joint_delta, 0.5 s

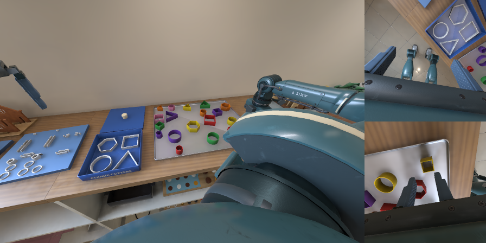R joints 86 125 -93 106 -90 84 -77, 160 -609 83, -1 0 -100, -85 53 1, 36. L joints 123 12 -104 65 -58 98 -129, 512 57 322, 0 0 -100, 0 -100 0, 110. Torso joints 391. Base. Head -46 40. Camera 89 -61 479, 53 -55 -64, -72 -70 0

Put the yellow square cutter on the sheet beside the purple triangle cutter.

R507505476497491481494500 L499500500502500499501500 T501 B500500500
